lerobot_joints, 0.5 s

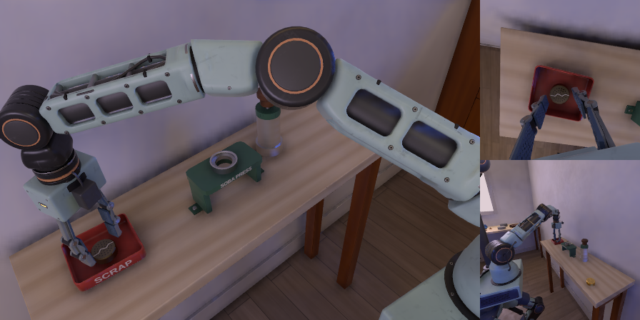R joints -31 60 45 52 -38 80 -147, 464 494 46, 1 0 -100, 54 -84 0, 58. Torso joints 228. Base. Camera -41 432 597, 67 -32 -67, -49 -87 -8
{"j1.pos": -30.7, "j2.pos": 59.9, "j3.pos": 44.7, "j4.pos": 52.3, "j5.pos": -38.5, "j6.pos": 79.5, "j7.pos": -147.3, "grip.pos": 42, "t1.pos": 228.3, "forward.pos": 0.0, "left.pos": 0.0, "turn_left.pos": 0.0}

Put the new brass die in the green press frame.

{"j1.pos": -20.6, "j2.pos": 50.1, "j3.pos": 48.0, "j4.pos": 65.9, "j5.pos": -35.9, "j6.pos": 78.1, "j7.pos": -140.5, "grip.pos": 44, "t1.pos": 228.7, "forward.pos": -0.1, "left.pos": -0.2, "turn_left.pos": 0.0}
